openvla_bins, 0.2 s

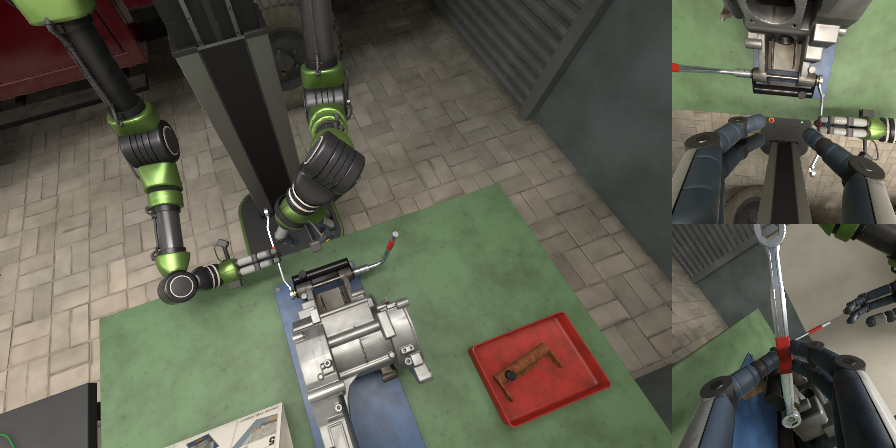R -157 83 832, 95 -31 3, 2 -5 -100, 8, tips 0 -12 144, 12 13 145, -12 13 146. L -59 28 690, 5 44 90, -94 32 -10, 40, tips 0 29 146, 12 -28 147, -12 -28 147. Base. Camera 1682, -5 -44 -90

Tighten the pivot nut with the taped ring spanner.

132 127 128 127 128 134 0 128 128 128 128 128 128 128 128 128 128 128 128 128 128 128 81 128 128 128 128 128 128 128 128 128 128 128 128
